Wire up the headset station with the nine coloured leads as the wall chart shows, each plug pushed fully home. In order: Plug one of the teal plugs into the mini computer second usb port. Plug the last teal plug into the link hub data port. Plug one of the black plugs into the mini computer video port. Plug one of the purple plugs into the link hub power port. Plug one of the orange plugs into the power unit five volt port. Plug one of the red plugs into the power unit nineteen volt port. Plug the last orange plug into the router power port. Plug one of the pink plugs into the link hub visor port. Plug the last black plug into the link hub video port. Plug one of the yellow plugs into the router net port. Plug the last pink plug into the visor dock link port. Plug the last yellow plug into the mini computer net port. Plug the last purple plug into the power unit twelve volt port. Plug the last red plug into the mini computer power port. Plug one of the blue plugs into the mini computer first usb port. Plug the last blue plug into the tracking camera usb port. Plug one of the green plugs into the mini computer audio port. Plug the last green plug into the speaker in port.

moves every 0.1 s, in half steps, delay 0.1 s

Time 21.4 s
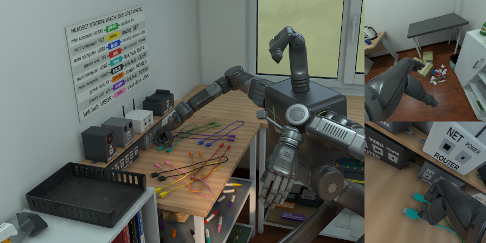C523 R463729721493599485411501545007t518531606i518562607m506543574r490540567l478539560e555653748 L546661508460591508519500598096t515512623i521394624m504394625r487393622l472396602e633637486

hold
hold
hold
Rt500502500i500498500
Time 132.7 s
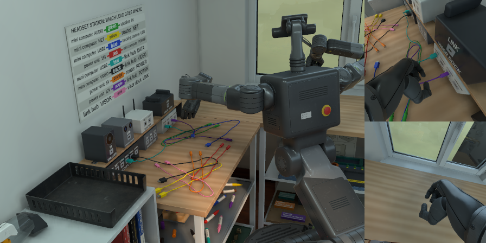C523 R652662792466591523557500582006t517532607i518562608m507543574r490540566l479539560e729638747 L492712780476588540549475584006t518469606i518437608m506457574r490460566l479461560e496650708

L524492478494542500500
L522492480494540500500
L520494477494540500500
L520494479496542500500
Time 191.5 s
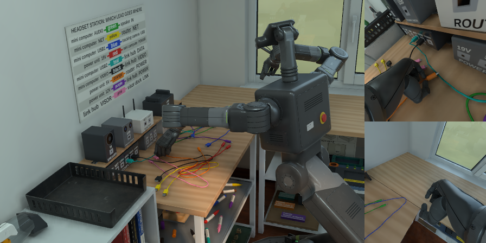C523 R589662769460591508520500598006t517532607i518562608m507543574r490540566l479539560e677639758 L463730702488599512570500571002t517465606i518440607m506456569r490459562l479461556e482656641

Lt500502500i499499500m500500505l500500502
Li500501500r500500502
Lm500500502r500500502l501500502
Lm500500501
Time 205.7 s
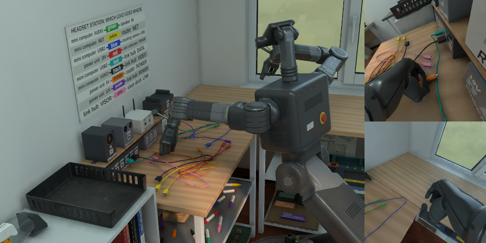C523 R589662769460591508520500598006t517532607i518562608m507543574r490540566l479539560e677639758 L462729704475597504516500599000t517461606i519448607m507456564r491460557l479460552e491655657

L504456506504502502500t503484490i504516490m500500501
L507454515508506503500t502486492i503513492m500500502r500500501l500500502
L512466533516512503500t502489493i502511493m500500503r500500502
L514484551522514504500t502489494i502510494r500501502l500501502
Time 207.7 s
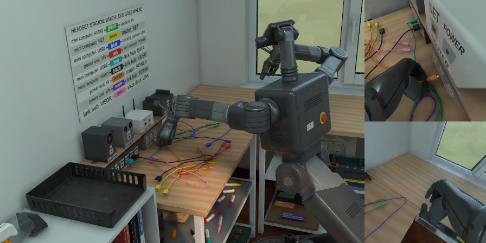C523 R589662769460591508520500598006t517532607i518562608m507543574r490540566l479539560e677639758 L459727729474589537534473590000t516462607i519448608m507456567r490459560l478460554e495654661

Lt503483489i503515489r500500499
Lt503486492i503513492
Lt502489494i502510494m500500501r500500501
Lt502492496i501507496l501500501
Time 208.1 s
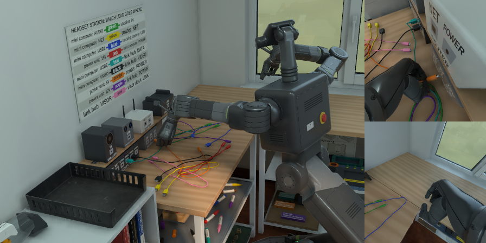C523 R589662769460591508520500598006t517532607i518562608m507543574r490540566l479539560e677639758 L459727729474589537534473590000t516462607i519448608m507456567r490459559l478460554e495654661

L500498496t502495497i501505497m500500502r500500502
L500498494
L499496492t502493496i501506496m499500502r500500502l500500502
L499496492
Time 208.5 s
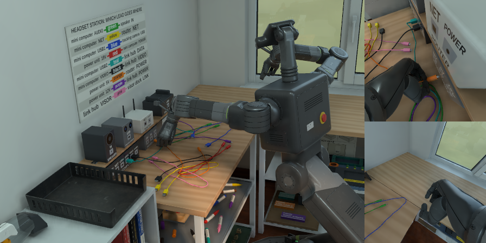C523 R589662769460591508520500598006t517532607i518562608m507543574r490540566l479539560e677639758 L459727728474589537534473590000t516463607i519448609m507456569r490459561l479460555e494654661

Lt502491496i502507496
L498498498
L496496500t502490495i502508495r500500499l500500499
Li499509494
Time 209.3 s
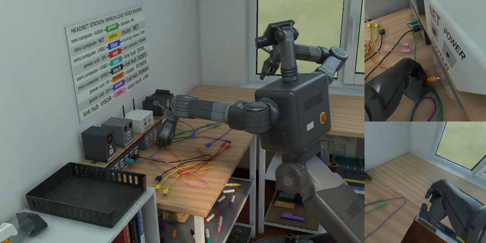C523 R589662769460591508520500598006t517532607i518562608m507543574r490540566l479539560e677639758 L459727728474589537534473590000t515462607i519448608m506456570r490459562l478460556e494654661

Ll501500500
hold
Lt503493496i502507496
hold
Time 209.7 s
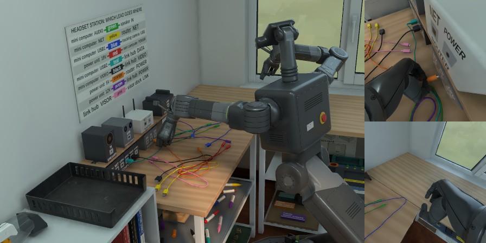C523 R589662769460591508520500598006t517532607i518562608m507543574r490540566l479539560e677639758 L459727728474589537534473590000t516463607i519448609m506456569r490459561l479460555e494654661

Lt502491495i501508495
hold
Lt503490495i500508495m500500499r500500499l500500499
Lt503489494i502509494m500500498
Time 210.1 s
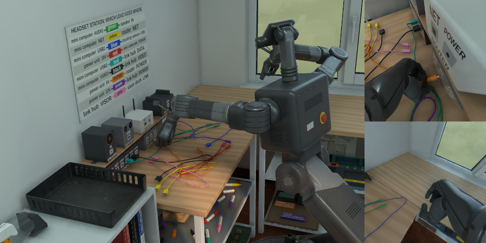C523 R589662769460591508520500598006t517532607i518562608m507543574r490540566l479539560e677639758 L459727728474589537534473590000t515463607i519448609m506456569r490459561l479460555e494654661

hold
Lt503488493i502510493r499499498l500499499
hold
Lt504487492i503511492m500500499l500499499
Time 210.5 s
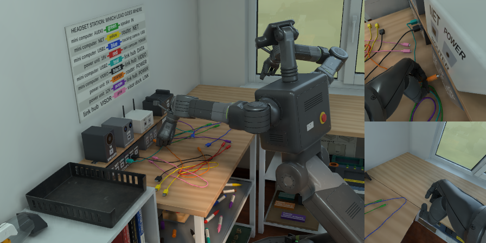C523 R589662769460591508520500598006t517532607i518562608m507543574r490540566l479539560e677639758 L459727728474589537534473590000t516463607i520448608m506456567r490458559l478459554e494654661

hold
Lt503486492i502512492m500500498r500500499l500500499
Li503513491r500500498
L498498498t504485491m500499498r500499498l500500499
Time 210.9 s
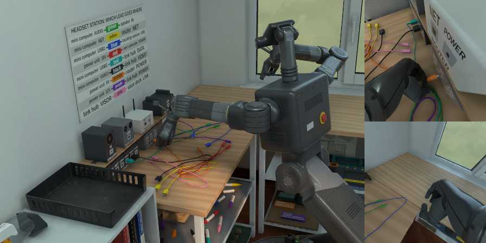C523 R589662769460591508520500598006t517532607i518562608m507543574r490540566l479539560e677639758 L459727728474589537534473590000t515463607i519448608m506456565r490458558l478459553e494654661

L496498498
L494498500t504484490i503514490l501499499
L494498500
L492498501t504483489i503515489m500500499r500500499
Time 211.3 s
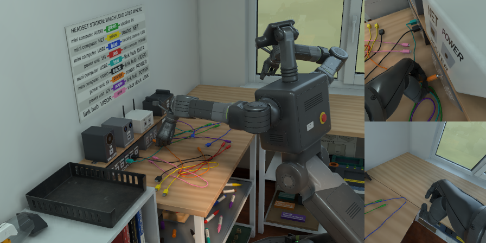C523 R589662769460591508520500598006t517532607i518562608m507543574r490540566l479539560e677639758 L458727728474589537534473590000t515462607i519448608m506455564r490457557l478458552e495654661

L492496501t504485491i503514490l500500499
L494492500t503488493i502511492
L496484500t503491496i502509495m500501502r500500501l500501501
L496478500t503494498i501506497m500501504r500501503l501501503
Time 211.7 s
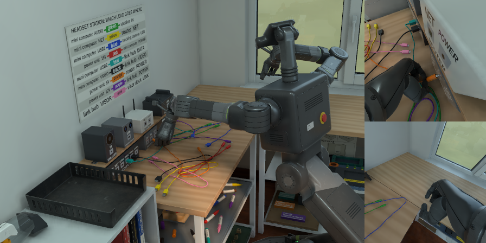C523 R589662769460591508520500598006t517532607i518562608m507543574r490540566l479539560e677639758 L458726728474589537534473590000t515462607i519448608m506455563r490457556l478458551e495654661

L496476500502498502500t503495498i501505497m500501505r500501504l501502504
L494476500t503494497i501506496m500500504r500501504
L492478499502498502500t503493496m500500503l500501502
L494484500i501508495
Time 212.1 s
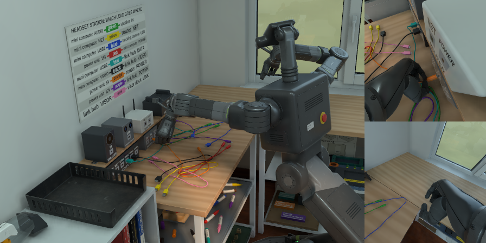C523 R589662769460591508520500598006t517532607i518562608m507543574r490540566l479539560e677639758 L458723729473589537534472590000t515462607i519447609m506456568r490459561l479460555e495653661

L494488500t503492496i502509495
Lt503491495i502509494
hold
Lt503490494i502511493
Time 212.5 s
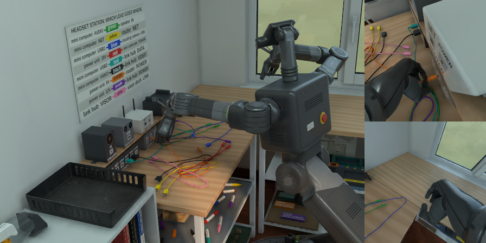C523 R589662769460591508520500598006t517532607i518562608m507543574r490540566l479539560e677639758 L458722729473589537534472590000t516462607i520446609m506456569r490459561l478460556e494652661

hold
Lt503489494i502512492
L494496500
L490498499502498504500t503488493i503513491
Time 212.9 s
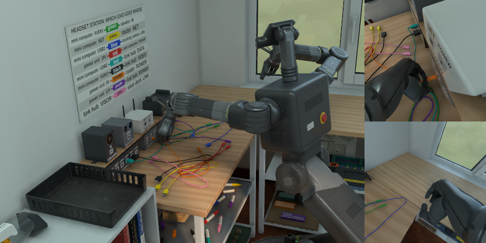C523 R589662769460591508520500598006t517532607i518562608m507543574r490540566l479539560e677639758 L457722729473589537534472590000t516462607i519447609m506456569r490459561l478460556e495652661

L486498503504498506500
L482498505503496508500t504486492i503514491m500500499
L484496503503498508500
Lt504485491i504515490r500500499l501499499
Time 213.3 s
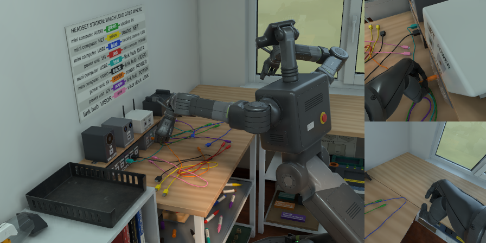C523 R589662769460591508520500598006t517532607i518562608m507543574r490540566l479539560e677639758 L456722729469587538533472590000t516462607i519447609m506456569r490459561l478460556e495652662

L486496501
L486496501502498502500t504484490i504516489m500500499
hold
Lt504483490i504517488
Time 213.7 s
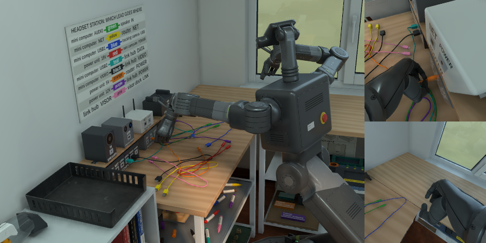C523 R589662769460591508520500598006t517532607i518562608m507543574r490540566l479539560e677639758 L456722729468586539533472590000t516462607i519447609m506456568r490459560l479460555e495652661

Lt504482489i504518487r500500499
L488496501
L494498498t504481488i504519486m500500499l500500499
L502498496500500500500
L504498494t504487491i503513490m500500501r500500501l500500501
Lt502497497i500501496m500500505r500501504
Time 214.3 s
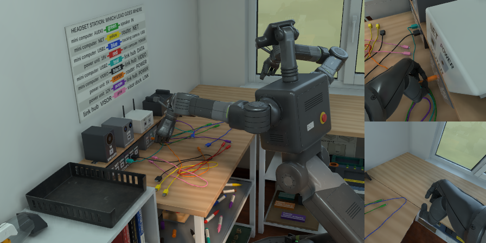C523 R589662769460591508520500598006t517532607i518562608m507543574r490540566l479539560e677639758 L456722729468586539533472590000t516462607i519447609m506456567r490459560l478460554e494652661

Lt502505499i499492498r500501505
L502496496t502506500i499490499m500499504r500501505l500500502
Lt501507501i499491501m500500502r500500502
Lt500503501i499496501m500500502r500500502
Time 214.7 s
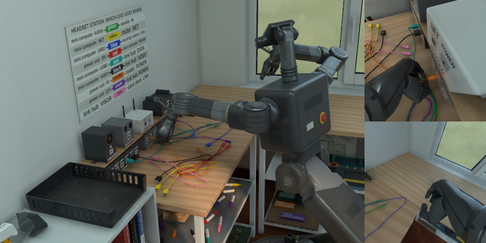C523 R589662769460591508520500598006t517532607i518562608m507543574r490540566l479539560e677639758 L457722729468586539533472590004t518467606i518439607m506456572r490460565l478460556e494652661

Li500500501l500500502
Li500501500
L504490496
L508480495l500501501
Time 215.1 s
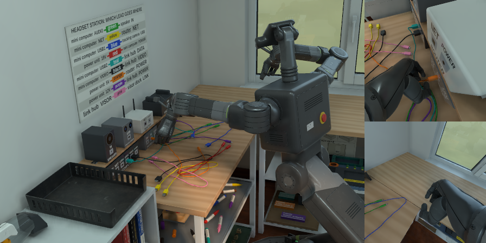C523 R589662769460591508520500598006t517532607i518562608m507543574r490540566l479539560e677639758 L457722729468586538533472590007t518468607i518438608m506456574r490460566l478460559e494651661

L517466491l501501501
L527460486502502500500
L544460479500508500500
L556466474498516498500
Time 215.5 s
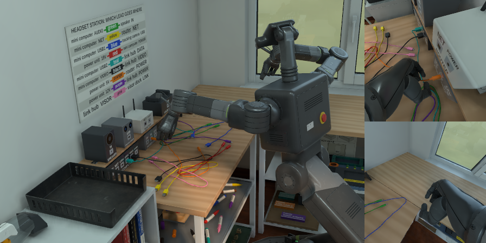C523 R589662769460591508520500598006t517532607i518562608m507543574r490540566l479539560e677639758 L462715727468586540535472589006t518468607i518438608m506456574r490460566l479461559e491646657

L564474475494526498500
L564480477492536497500
L560486478490542497500
L554488480490542497500
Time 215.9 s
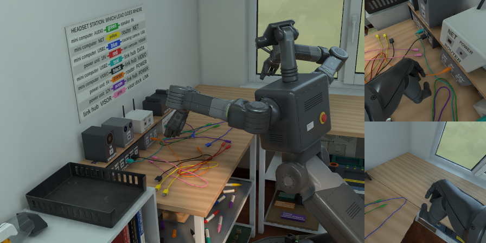C523 R589662769460591508520500598006t517532607i518562608m507543574r490540566l479539560e677639758 L474711723477588541551475582006t518468607i518438608m506456574r490460566l479461559e488641652

L550490482492542499500
L548492481492542499500
L545492483492542499500
L543492485490542501500
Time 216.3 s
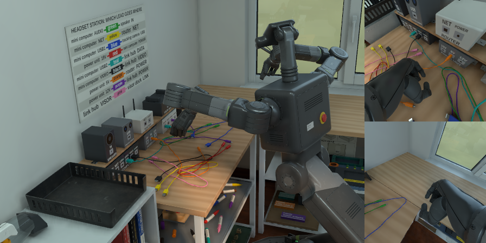C523 R589662769460591508520500598006t517532607i518562608m507543574r490540566l479539560e677639758 L485710720491591541575479563006t518468607i518438608m506456574r490460566l479461559e486636647

L543494485490542501500e499478490
L541496485492542501500
L541496485492542501500
L541496485492542503500
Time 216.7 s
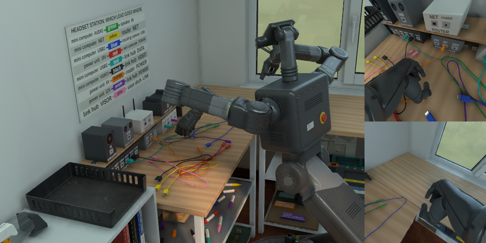C523 R589662769460591508520500598006t517532607i518562608m507543574r490540566l479539560e677639758 L493709717500593537589483543006t518468607i518438608m506456574r490460566l479461559e485633645

L541494487492542503500
L541496485494542504500
L541498485494542506500
L541498485494542506500
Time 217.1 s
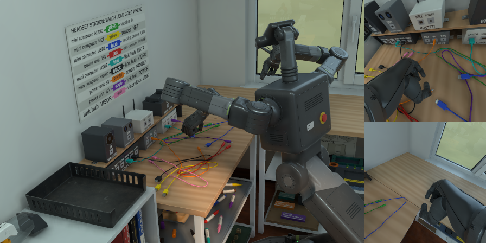C523 R589662769460591508520500598006t517532607i518562608m507543574r490540566l479539560e677639758 L502709715507595531598487517006t518468607i518438608m506456574r490460566l479461559e485631643

L543498485494542506500
L543500485494540506500
L545500485493540508500
L545500485495540508500
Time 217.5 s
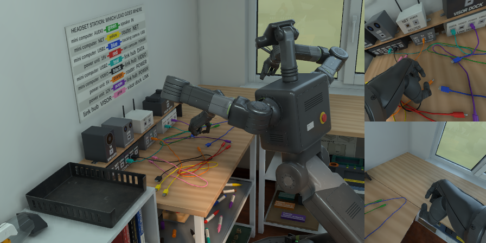C523 R589662769460591508520500598006t517532607i518562608m507543574r490540566l479539560e677639758 L511709712511597522599493485006t518468607i518438608m506456574r490460566l479461559e485629642

L549502486495542508500
L551504484496542506500e509486509
L557506482497542508500e509486513
L562506481497540508500
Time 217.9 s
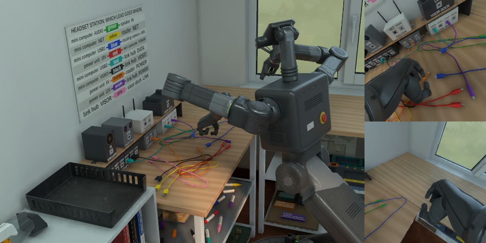C523 R589662769460591508520500598006t517532607i518562608m507543574r490540566l479539560e677639758 L522710709511598517591497458006t518468607i518438608m506456574r490460566l479461559e487626644

L566514479498534506500
L566520481500526504500
L555528482500514502500
L541530487e510540533
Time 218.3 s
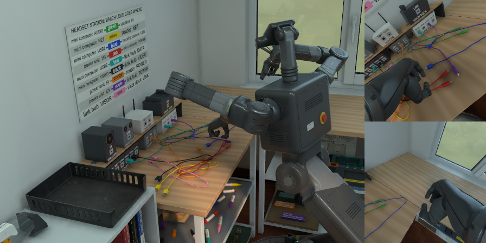C523 R589662769460591508520500598006t517532607i518562608m507543574r490540566l479539560e677639758 L533714706510599514582499442006t518468607i518438608m506456574r490460566l479461559e489627648

L521522492e503542518
Le496534504
L500500498
hold
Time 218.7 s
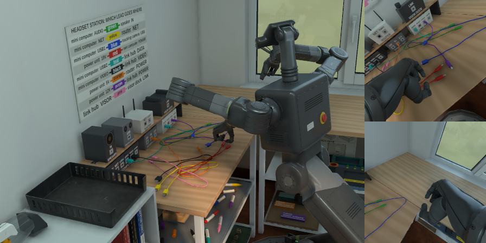C523 R589662769460591508520500598006t517532607i518562608m507543574r490540566l479539560e677639758 L537717705510599513581499442006t518468607i518438608m506456574r490460566l479461559e489635652

hold
hold
L502510504500502500500
L505522510
L505536512502502502500
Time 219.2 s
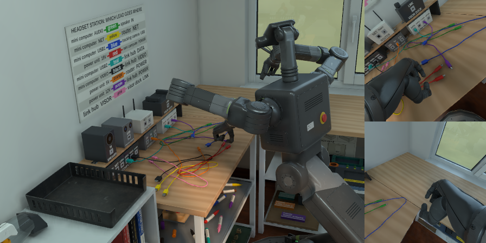C523 R589662769460591508520500598006t517532607i518562608m507543574r490540566l479539560e677639758 L537719706511599513581499441006t518468607i518438608m506456574r490460566l479461559e490636653

L503540512502502502500e501548512
L503536508e496552504
L502526504500502500500e496546498
L502520502
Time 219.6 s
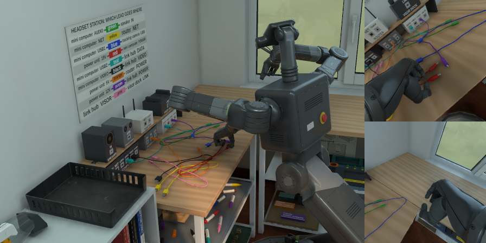C523 R589662769460591508521500598006t517532607i518562608m507543574r490540566l479539560e677638758 L538727708510599513580500440006t518468607i518438608m506456574r490460566l479461559e490645655

L504518502
L504514502
L502510500
hold
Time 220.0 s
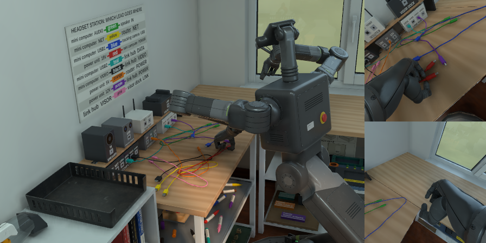C523 R589662769460591508520500598006t517532607i518562608m507543574r490540566l479539560e677638758 L539730709510599513580500440006t518468607i518438608m506456574r490460566l479461559e490648656

hold
Lt500498499i500502500
Lt500495499i501505500
Lt500495500
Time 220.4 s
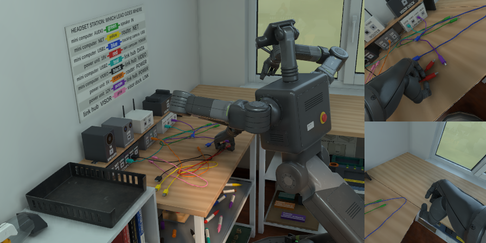C523 R589662769460591508520500598006t517532607i518562608m507543574r490540566l479539560e677638758 L538730709510599513580500440005t518468606i518438608m506456574r490460566l479461559e490648656

Li501505500
Li500505500
Li500505500
Lt500499500i499500500
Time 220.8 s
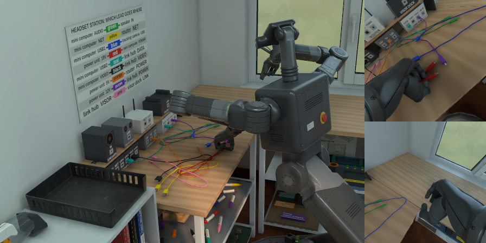C523 R589662769460591508520500598006t517532607i518562608m507543574r490540566l479539560e677638758 L538730709510599513580500440000t518463607i519444608m506456574r490460566l479461559e490648656

Lt501491494i502511494m500500499r500500498l500500499
Lt503480485i505520485m500500497r500500497l500500497
Lt505473477i507527477
Lt504473479i506525479m500500497r500500497
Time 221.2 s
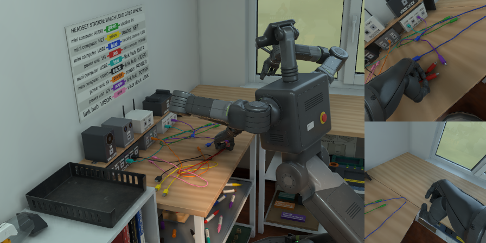C523 R589662769460591508520500598006t517532607i518562608m507543574r490540566l479539560e677638758 L538730709510599513580500440000t518461605i519447606m507456571r490460564l479461557e490648656

Lt503477483i505522483m500500497r500500497l501499498
Lt503480487i505519487m500500497l501499498
Lt502484490i503517490m500500497r500500497l501499498
Lt503483489i504517489m500500497r500500497l500500498
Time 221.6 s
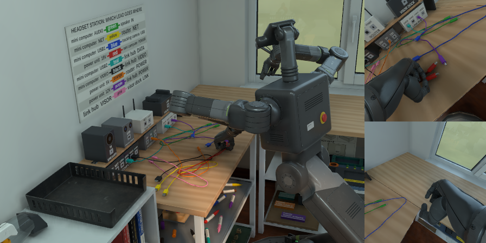C523 R589662769460591508520500598006t517532607i518562608m507543574r490540566l479539560e677638758 L538730709510599513580500440000t518461606i519447607m507456568r490460561l479460555e490648656

Lt503479486i504520486m500500497l500500498
Lt504476483i505522483m500500497r500499497l500500498
Lt505474480i506524480m500500497l500499498
L500498498t505472477i506526477m500499498
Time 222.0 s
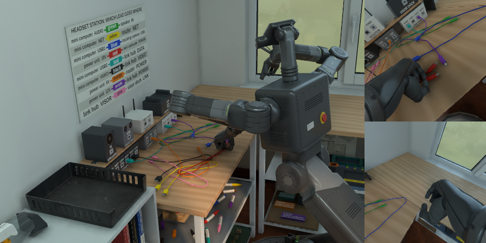C523 R589662769460591508520500598006t517532607i518562608m507543574r490540566l479539560e677638758 L538730709510599513580500440000t518461606i519447607m507456564r490459558l479459552e490648656

L500492498r499499499l500499499
L500484498i507526477
L500474498t505474479i506525479m500499499r499499499l500499499
L498464498500498500500t504477483i505522483m500499498r500499498l500499498
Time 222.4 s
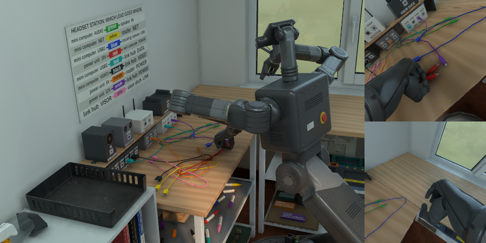C523 R589662769460591508520500598006t517532607i518562608m507543574r490540566l479539560e677638758 L538728709510599513580500440000t517460606i519447607m507455563r490458557l478458551e490647655

L492452499500496498500t503481487i504519487
L480446499500490498500t502485490i503516490r500499498
L462450499502478496500t502488492i503513492r500498500
L448460500502468494500t502489494i502511494m500501502r500499501l500501501
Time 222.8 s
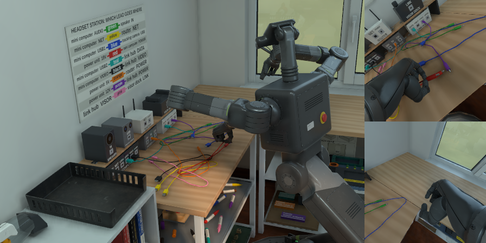C523 R589662769460591508520500598006t517532607i518562608m507543574r490540566l479539560e677638758 L535718709510598514584499446000t517461607i519447608m507454561r490457555l478457550e488641651

L440472500501464492500
L440478500501462492500t502488493i503512493m500501503r500501502l501501502
L442486500502460494500t502487492i503512492
L446490502502460494500
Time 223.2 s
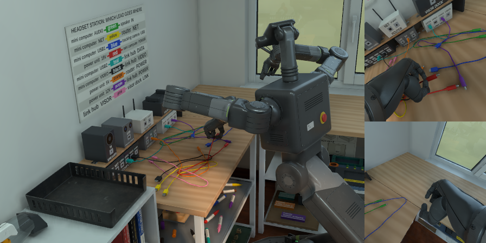C523 R589662769460591508520500598006t517532607i518562608m507543574r490540566l479539560e677638758 L523714709511598518595495469000t517462607i519448608m507455564r490458557l478459551e485639645

L448496500502460494500t502485491i503513491
L448496500504460494500
L452498500504460494500t502484490i503514490m500500499r500499499
L454500501504460494500
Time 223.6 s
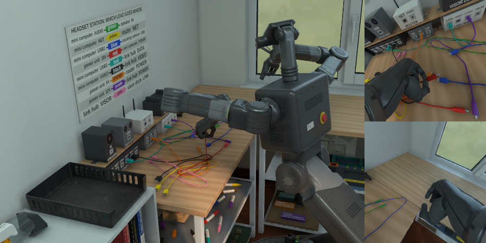C523 R589662769460591508520500598006t517532607i518562608m507543574r490540566l479539560e677638758 L513713710510597523600491496000t517462607i519448608m507455564r490457557l479459552e483641643

L454502501504460494500
L454502501506460494500
L456502501506460496500
L456502501506460496500
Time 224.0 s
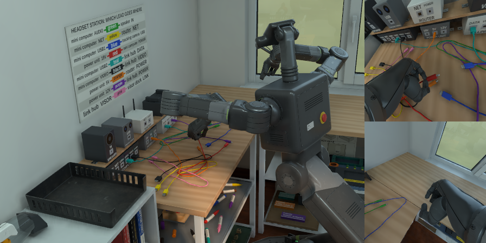C523 R589662769460591508520500598006t517532607i518562608m507543574r490540566l479539560e677638758 L505714711507596528597487520000t517462607i519448608m507455563r490457557l479459552e482643641

L456502503506462496500
L456504503506462496500
L454506503506460496500
L454506503508460497500
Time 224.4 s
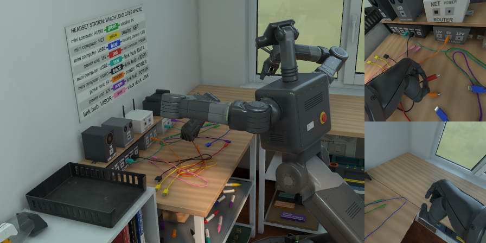C523 R589662769460591508520500598006t517532607i518562608m507543574r490540566l479539560e677639758 L494715712500594534587483547000t517462607i519448608m507455563r490457557l479459552e482646641

L454506503508460499500
L454508503508460499500
L452508502508460499500
L450510504508460499500
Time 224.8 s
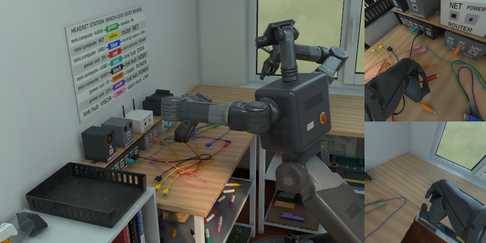C523 R589662769460591508520500598006t517532607i518562608m507543574r490540566l479539560e677639758 L485717713491592538570479568000t517462607i519448608m507455563r490457557l479459552e482649641

L445512506508460501500
L443514508508460501500
L439518507508460501500
L433520509508462501500
